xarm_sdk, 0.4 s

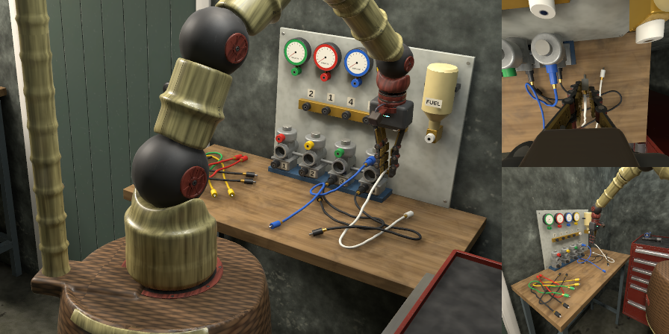R 582 -384 130, 11 -6 -99, -42 -91 0, 13. Base. Camera -915 -298 746, 91 15 -39, 18 -98 3
arm.set_servo_cartesian([581.8, -384.2, 130.0, 179.8, -7.3, -24.9])
arm.set_gripper_position(82)
base.move(0.0, 0.0, 0.0)

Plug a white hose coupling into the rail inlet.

arm.set_servo_cartesian([612.6, -366.5, 208.3, 180.1, -11.7, -21.7])
arm.set_gripper_position(0)
